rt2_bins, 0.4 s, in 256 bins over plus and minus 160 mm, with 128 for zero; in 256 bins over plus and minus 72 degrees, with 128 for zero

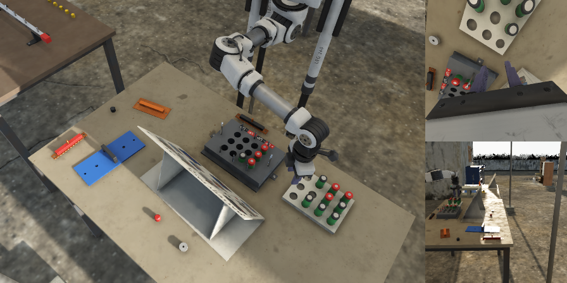R 741 222 933, 0 0 -100, 87 50 0, 38. Base. Camera 1340 180 1839, -54 -22 -81, -42 91 3

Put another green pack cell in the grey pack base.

0 139 178 104 128 128 128 167 128 128 128
